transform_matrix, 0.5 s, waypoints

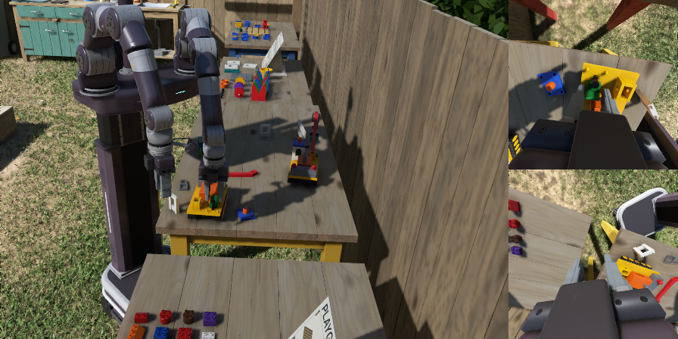R 467 -223 1005, -1 1 -100, -96 28 1, 41. L 446 -15 889, 0 0 -100, -74 -67 0, 33. Base. Camera 1461 -848 1677, -63 63 -46, 69 72 4
right matrix: -0.280 -0.960 -0.008 0.467 -0.960 0.280 0.007 -0.223 -0.005 0.010 -1.000 1.005; gripper: 0.041
left matrix: 0.667 -0.745 0.005 0.446 -0.745 -0.667 -0.004 -0.015 0.006 -0.001 -1.000 0.889; gripper: 0.033
base: 0.000 0.000 0.000

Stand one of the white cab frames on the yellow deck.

right matrix: -0.280 -0.960 -0.008 0.466 -0.960 0.280 0.006 -0.223 -0.003 0.009 -1.000 1.005
left matrix: 0.667 -0.745 0.005 0.447 -0.745 -0.667 -0.004 -0.015 0.006 -0.002 -1.000 0.920
